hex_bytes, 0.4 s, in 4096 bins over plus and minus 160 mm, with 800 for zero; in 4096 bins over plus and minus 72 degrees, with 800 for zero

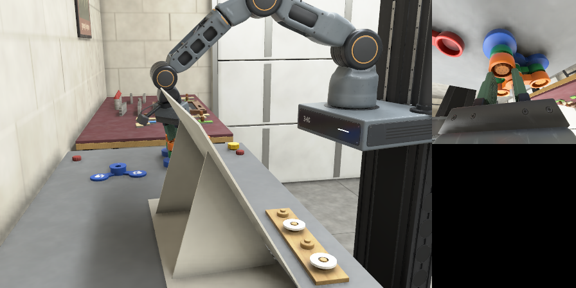R -118 269 1150, 16 97 21, -79 0 61, 30. Base. Camera 360, 0 25 97, 100 1 0

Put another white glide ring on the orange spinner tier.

7D67FD75F800800800AF0800800800
